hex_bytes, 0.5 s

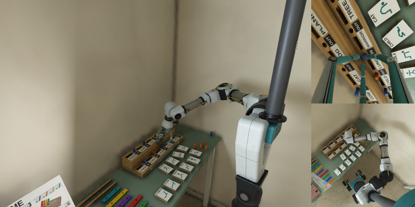R 51 769 1235, -19 97 12, -8 11 -99, 27, tips 0 -20 199, 17 10 200, -18 10 199. Base. Camera 847, 0 35 94, 100 0 0

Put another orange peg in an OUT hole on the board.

C3170C6428327A87FFD8A800800800800800800800800800800800800
